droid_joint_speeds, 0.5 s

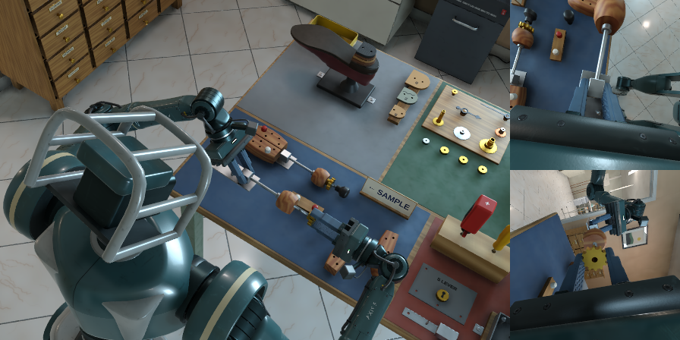R joints 8 40 5 98 -51 86 -163, 403 -226 176, 5 100 0, 1 0 100, 33. L joints 61 23 -53 108 -98 87 -19, 412 -27 177, -3 -57 -82, -100 5 0, 22. Torso joints 412. Base. Camera -263 -386 1308, 51 25 -82, 54 -84 8

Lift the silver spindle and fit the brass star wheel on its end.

[0.00, -0.01, -0.01, 0.02, -0.01, -0.02, 0.01, 1.00, 0.00, 0.00, 0.00, 0.00, 0.00, 0.00, 0.00, 1.00, 0.000, 0.000, 0.000, 0.000]
